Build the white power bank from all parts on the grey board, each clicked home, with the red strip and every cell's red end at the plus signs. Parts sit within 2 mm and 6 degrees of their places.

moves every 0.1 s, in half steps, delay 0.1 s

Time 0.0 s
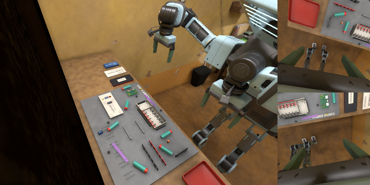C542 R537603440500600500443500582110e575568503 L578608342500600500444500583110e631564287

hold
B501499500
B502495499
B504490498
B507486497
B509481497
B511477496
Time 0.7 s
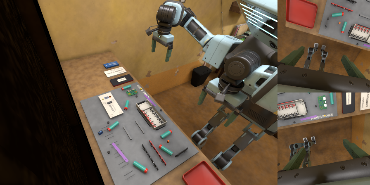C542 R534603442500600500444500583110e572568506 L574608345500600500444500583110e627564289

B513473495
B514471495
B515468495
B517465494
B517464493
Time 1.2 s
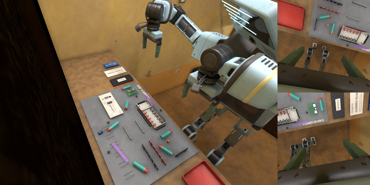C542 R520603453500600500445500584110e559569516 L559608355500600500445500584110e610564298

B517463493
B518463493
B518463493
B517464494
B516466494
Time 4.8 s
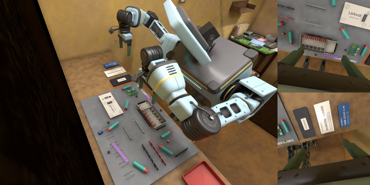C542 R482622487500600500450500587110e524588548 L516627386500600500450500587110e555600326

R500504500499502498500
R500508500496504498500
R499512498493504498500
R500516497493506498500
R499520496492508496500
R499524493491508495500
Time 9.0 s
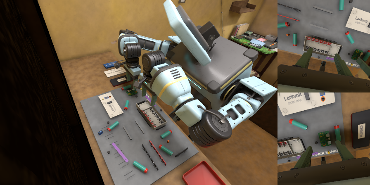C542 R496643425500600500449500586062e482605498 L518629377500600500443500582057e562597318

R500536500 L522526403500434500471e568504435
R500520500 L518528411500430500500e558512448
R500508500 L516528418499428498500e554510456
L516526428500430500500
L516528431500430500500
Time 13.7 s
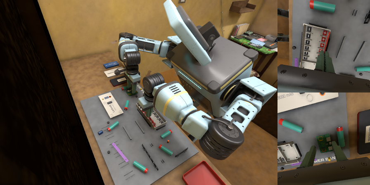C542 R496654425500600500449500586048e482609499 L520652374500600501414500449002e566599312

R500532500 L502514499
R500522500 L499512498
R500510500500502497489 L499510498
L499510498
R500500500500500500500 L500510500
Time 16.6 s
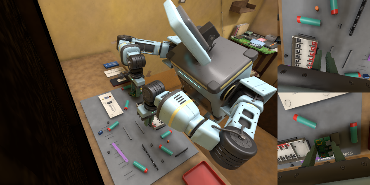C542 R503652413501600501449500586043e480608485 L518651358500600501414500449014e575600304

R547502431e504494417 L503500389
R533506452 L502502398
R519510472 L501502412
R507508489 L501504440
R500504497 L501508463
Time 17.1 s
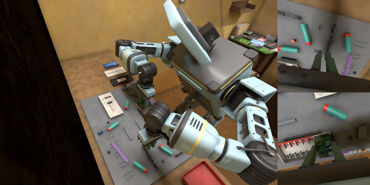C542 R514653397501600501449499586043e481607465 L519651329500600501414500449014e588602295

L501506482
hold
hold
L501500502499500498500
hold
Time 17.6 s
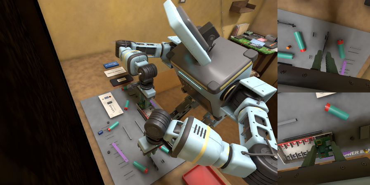C542 R514653397501600501449500586043e481607465 L519652324500600501414500449014e591603294

hold
R500508500 L498514501
R497514500 L500528503
R497516500 L500530503
R497514500 L500522500
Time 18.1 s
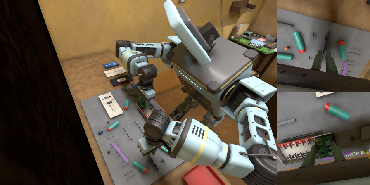C542 R514655397501600501449500586043e481608465 L519655325500600500414501449014e590605294

R498510501 L500512500
R500508503 L500506500500500500486
R500506503
R500504500
R500502500
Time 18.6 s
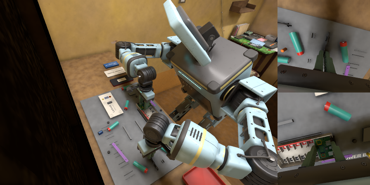C542 R513658397501600501449500586043e480610466 L519658325500600500414500449003e590606294

hold
hold
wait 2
R500500500500500500510
R500500500500500500504
hold
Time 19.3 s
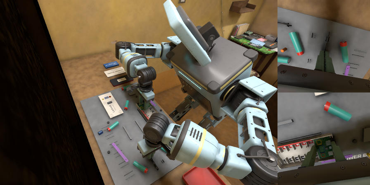C542 R513658397501600501449500586049e480610465 L519658325500600500414500449002e590606294

hold
R498496501
R497488505
R494486518
R489494534
R491504533
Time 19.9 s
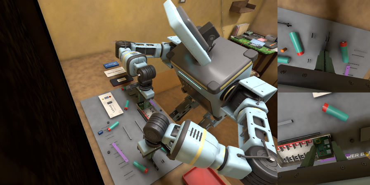C542 R513656399501600501449500586047e480609467 L519658325500600500414501449002e590606294

R495512519
R498518504
R502524499
R502526499
hold
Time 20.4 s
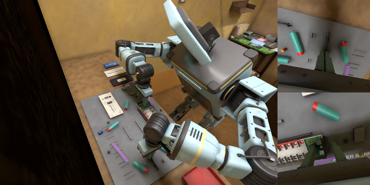C542 R511658403501600500449500586046e480611473 L519658325500600500414500449002e590606294

R500522500
hold
hold
R500494500 L499476498
R496468501503494500500 L501454504
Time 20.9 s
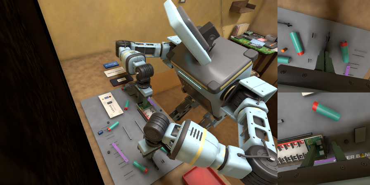C542 R511658403501600499449501586047e480611473 L520658325501600500414501449002e590606294

R475456495501468502500e501472502 L509452536
R452464488501442502481 L518466573
R437480486501428502500 L523482595e475476517
R435494486500424500500 L526494605
R439500485500426500500 L527500609
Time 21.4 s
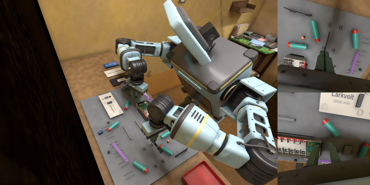C542 R501650401501600500417501556028e480608473 L523649341500600500414500449002e587600296

R446502487501432502500 L527500609
R460504489501448502500 L528500611
R477508493500468500500 L527500609
R489506499 L525500601e450484546
R496502501498496501500 L521502586e456486544
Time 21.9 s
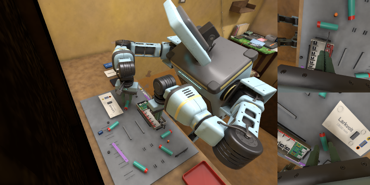C542 R490652398502600501401502512028e480610472 L531649371501600500414500449002e574597305

L515506560e468496531
L508510535e483498517
L504510515
hold
hold
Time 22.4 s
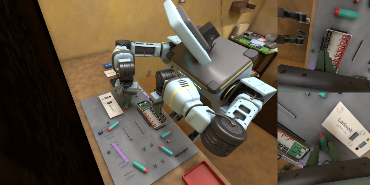C542 R490652398501600500401501511028e480610473 L534650383501600500414501449002e567595313

hold
R502514499 L502508499
R502528499 L503516497501502502500
R500536500502500499500 L502518499
R500532500 L502514499500500500500
R500522500 L500512500
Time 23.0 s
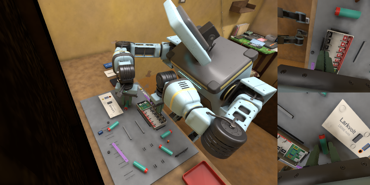C542 R490657398501600501401501511028e480613473 L534653382500600500414500449002e567597312

R500510500500500500472 L501510502
L501510502
L500510500
L500506500
hold
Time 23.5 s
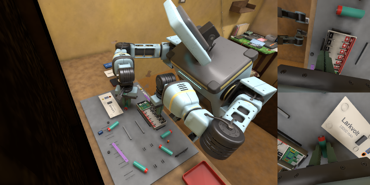C542 R490660398501600501401501512017e480615473 L534656382500600500414500449002e566598312

hold
L500502500502500499500
L500500500502500496500
L500498500503500495500
L500500500503500495500
L499502498
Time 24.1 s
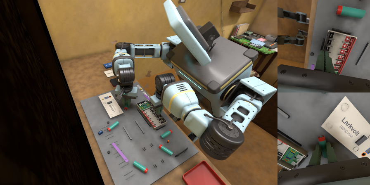C542 R490660398501600501401501512017e480615473 L534656382503600501414503449002e566599312

L499504498
hold
hold
L500500500500500500510
L500500500500500500507
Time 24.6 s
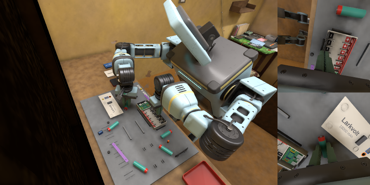C542 R490660398501600501401501512017e480615473 L534656382504600502414504449002e566600312

hold
hold
L501500502
L505500503498500504500
L507500505496500508500
L504504505
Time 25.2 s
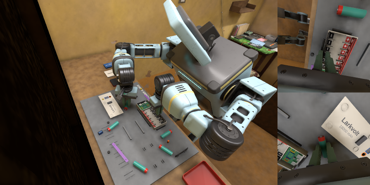C542 R490660398501600501401501512017e480615473 L535656383503600502414503449009e566599312

L501510502498500501500
L500516500
L500518500
R500500500 L500518500
hold
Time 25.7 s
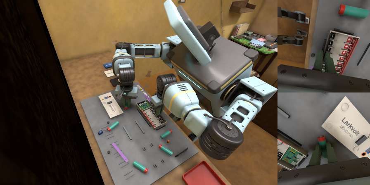C542 R490659398501600501401501512017e480615473 L535657383500600500414500449008e566599312

hold
L500492497
R499496498 L501470489502498499520
R500474500e500480500 L501464453500488500500
R506452495498504501500e500472497 L505474414500480500500
R531452478490518498500e501480489 L507486391500474500500
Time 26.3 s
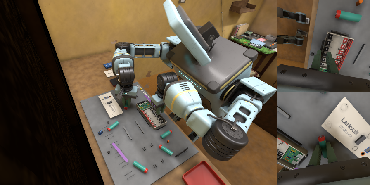C542 R490657398501600501401501511017e480613473 L535653379500600500416500446024e569597309

R558466458484534493500e502490480 L508496386500474500500e585504439
R574482445478542489500e503500475 L505500383500472500500e586504448
R580494440476546486500e503508472 L505500385500472500500
R581500442478548482500e503514472 L506502393499474498500
R579498441476546480500e505516468 L504502407499478498500
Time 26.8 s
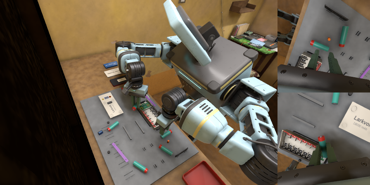C542 R505650387506599485409511540017e480611467 L537651348500600501432501427028e592599294

R581498442477546478500e507518464 L504506432500484500500
R581498442478546476500e507518464 L502508458500490500500
R574496445481542477500e508518462 L501506482
R565498453482536478500e508518468
R544508469487524484500
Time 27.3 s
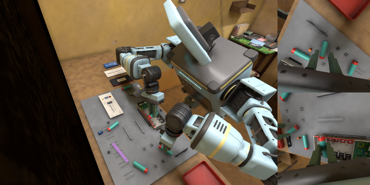C542 R526649371513592462438537569017e482615457 L538652332500600501442501418028e603601290

R525516483494514489500
R511512491
R503506497499502498500
hold
hold
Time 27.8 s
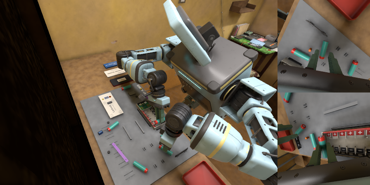C542 R533651366516588455451547574017e483619453 L538652332500600501442501418028e603601290

R497506500 L500514500498500501500
R496514501498500501500 L498528501
R496518501 L498534501
R498516501 L500532500
R503512500 L502522499
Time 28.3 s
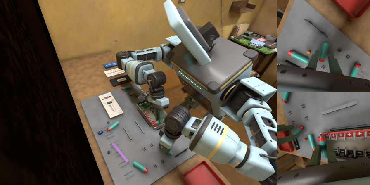C542 R532654366515588454451547573017e483620455 L538657332500600500442500418028e602603289

R504510502502500499500 L500510500500500500472
R504508502507500492500
R501508502509500485500
R500504500509500485500
R499502498505500491500
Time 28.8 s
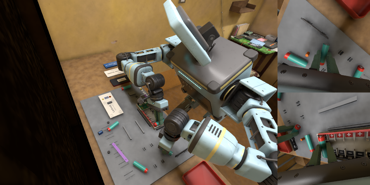C542 R533657367520588457454547575017e483623454 L538660332500600500442500418017e602605289

R500502500
R500502500502500499500
hold
R500500500500500500500
R500500500500500500510
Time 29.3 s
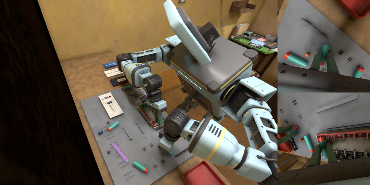C542 R533657367524588460456547577017e484624454 L538660332500600500442500418017e602605289

R500500500500500500505
hold
hold
hold
R498492504
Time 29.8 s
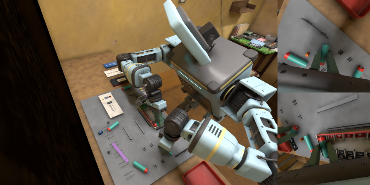C542 R533657367524588460456547576022e483624454 L538660332500600500442500418017e602605289

R495484507503500500500
R493486508515500509500
R495492507529500517500
R496496508538500521500e519440441
R495500509538500521500
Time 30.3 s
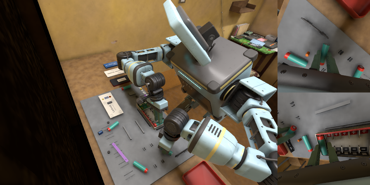C542 R532654369517595474452531582022e485618450 L538660332500600500442500418017e602605289

R493506508539500523500
R495510507536500522500
R498518504521500514500
R500528503
R500526503
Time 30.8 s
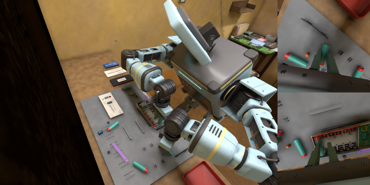C542 R531656370501600500450500586022e492608435 L538660332500600500442500418017e602605289

hold
hold
R498492507 L499474498
R495470517503500500496 L498450504500496500500
R483466552 L494448528496478501500
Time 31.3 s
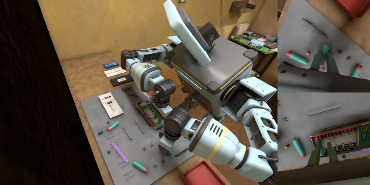C542 R531654371501600501450500586022e491608436 L537656332500600500443500418017e602604289

R471480591e461486583 L492464553490456500500
R463492613 L486480568486444501500
R464498617 L485494571487440503500e434468536
R464500617 L488500571488438504500e433470541
R465500616 L488500571488438507500e431468551
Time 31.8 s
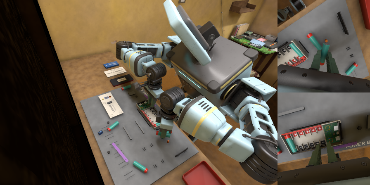C542 R522650397500600500450500586018e483606457 L535650348500599490484490402017e590596296

R465500619 L487500573486438509500
R465500616 L485498571488440510500
R466500607 L489500566488444510500
R470500596 L490500557490450510500
R478504572 L492506540493464508500
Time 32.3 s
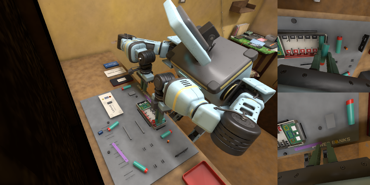C542 R513651427501600500450500586018e481609492 L531650366501597477539479410017e571588311

R487508544 L496514524497478505500
R494506518 L499512508
hold
L500500500500500500500
L500500500
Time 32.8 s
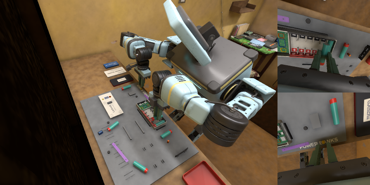C542 R511652436501600501449500586018e484611506 L530652371501597475552478417017e566587317

R500502500 L500502500
R502514499 L502508499499498498500
R504528499 L503512500
R503536500 L503516500
R500536500e501512504 L501516502
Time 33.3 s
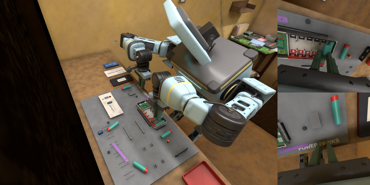C542 R511656436501600501450500586018e484612506 L531654371502597474552477418017e565588317

R500524500 L501512502
R500510500500500500482 L504510502502500499500
L504508502505500491500
L501508502510500484500
L500506500509500485500
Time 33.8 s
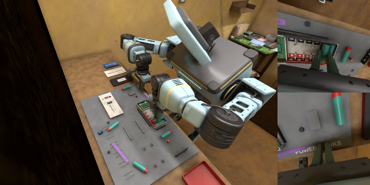C542 R511660436501600501450500586008e484614506 L531657371506597477551477417017e565591317

L499504498505500491500e500500500
hold
L500500500
hold
hold
L500500500500500500510
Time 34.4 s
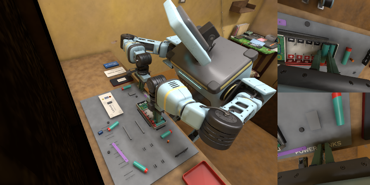C542 R511660436501600501450500586008e484614506 L531658371512597481550477416017e564592317

L500500500500500500505
hold
hold
hold
hold
L500496500
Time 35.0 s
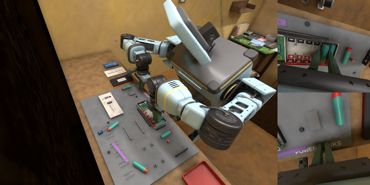C542 R511660436501600501450500586008e484614506 L531658371512597481550477416022e564592317

L500486503
L493482508505500503500
L489486514517500512500
L489496514524500517500
L493506511525500515500
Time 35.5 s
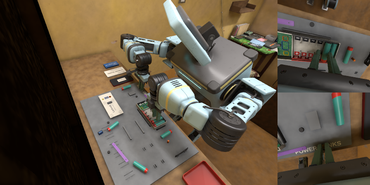C542 R511660436501600501450500586008e484614506 L530654373506599489551487415022e566591315

L498516507519500510500
L500524503
L500528500503500500500
hold
L500518500
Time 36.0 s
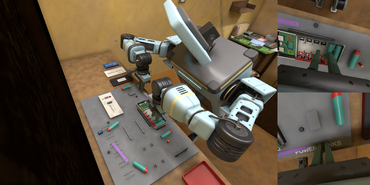C542 R511660436501600501450500586008e484614506 L529657375500600499551500414022e570595309

R499500498
hold
R499484498 L502504499
R499458498 L500482497500502500500
R500450472 L491466474500514500506
R502462426 L479468432500534500500
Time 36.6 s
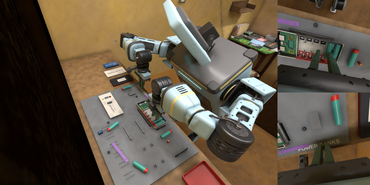C542 R511654435501600501450500586008e484612506 L529654374500600499550499413022e570595309

R500480389 L469486399500548500500
R500494373e482488373 L465498387500554500500
R501500378e494488379 L465500390500558500500
R502502385e503492389 L465498390498558501500
R500506408 L465500390498558501500
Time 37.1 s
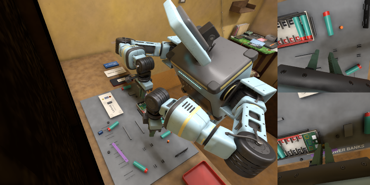C542 R512650405501600502450499586008e480608476 L520651347500600500505500400028e581598300

R499512439 L463500388499558498500
R499512467 L466500394499556498500
L469500404498550501500
L477504424498540501500
L484508449500528500500
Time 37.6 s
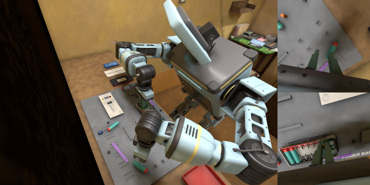C542 R512652393501600501450500586008e481608462 L511651318500600500457500410028e585602297

R500502500 L490508475500516500500
L495504491
R500500500 L499502498498502501500
hold
hold
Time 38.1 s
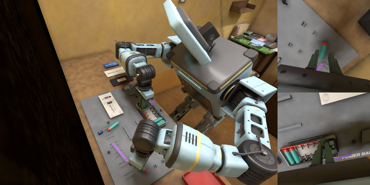C542 R512652393501600501450500586008e481608462 L509652313499600500447499415028e585604297

R498510501500498500500 L497514503
R496518501 L497528505e494502502
R497522500 L498534504e496506501
R500518500 L498530501
R501512502 L502522499
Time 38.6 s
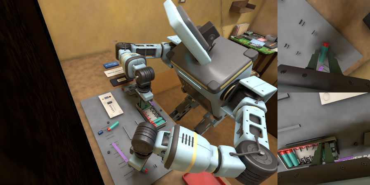C542 R511656393501600501449500586008e481610463 L509658314500600499447499415028e585604297

R500506500 L500508500
L500502500
R500502500499500498500
R500500500499500498510 L500500500500500500472
R500500500500500500504
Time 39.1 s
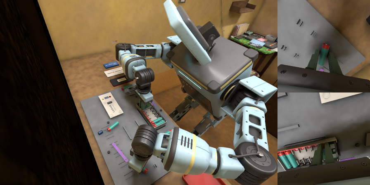C542 R511657393502600500449500586011e481611463 L509660313499600500447499415028e585606297

hold
R498500501
R498498501
R500490500
R500484500
